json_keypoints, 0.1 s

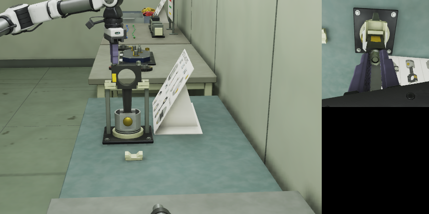R 721 251 303, 0 0 -100, -28 96 0, 15. Base. Camera 778 -1414 641, 7 95 -30, 100 -7 0
{"arm": {"points": [721.1, 251.0, 422.9, 726.0, 234.1, 303.0, 716.3, 267.8, 302.9]}, "base": [0.0, 0.0, 0.000]}

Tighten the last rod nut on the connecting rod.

{"arm": {"points": [721.0, 250.9, 422.9, 726.3, 226.3, 303.0, 716.0, 275.3, 302.9]}}
